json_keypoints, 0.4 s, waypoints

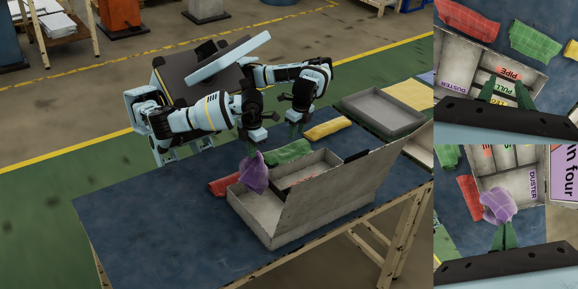R 565 -66 302, 0 4 -100, 100 0 0, 2. L 489 198 241, -7 0 -100, -18 98 1, 41. Base. Camera 1553 -793 1272, -68 41 -61, 52 86 -1
{"right": {"points": [565.0, -70.0, 422.0, 553.8, -65.5, 302.1, 576.2, -65.6, 302.1]}, "left": {"points": [497.8, 197.3, 360.5, 483.9, 227.4, 241.3, 494.6, 167.6, 240.4]}, "base": [0.0, 0.0, 0.000]}

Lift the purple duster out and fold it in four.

{"right": {"points": [564.9, -70.1, 422.2, 554.7, -65.6, 302.3, 575.1, -65.6, 302.3]}, "left": {"points": [497.9, 197.2, 360.5, 483.9, 227.3, 241.2, 494.6, 167.5, 240.3]}, "base": [0.1, 0.0, 0.000]}
